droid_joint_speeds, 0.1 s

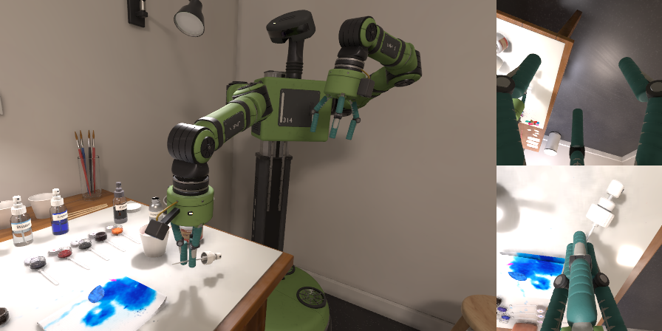R joints 88 0 112 44 72 76 -39, 574 -406 52, -6 -2 -100, 5 100 -2, 7. L joints 109 5 -90 73 112 -90 71, 473 -68 287, -3 -14 -99, -3 99 -14, 89. Torso joints 669. Camera 1050 -419 353, -94 24 -23, 24 97 5

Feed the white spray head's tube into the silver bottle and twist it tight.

[0.35, -0.12, -0.04, 0.23, -0.08, 0.49, 0.07, 1.00, -0.66, 0.31, 0.20, 0.44, -0.13, 1.03, 0.23, 0.21, 0.000]
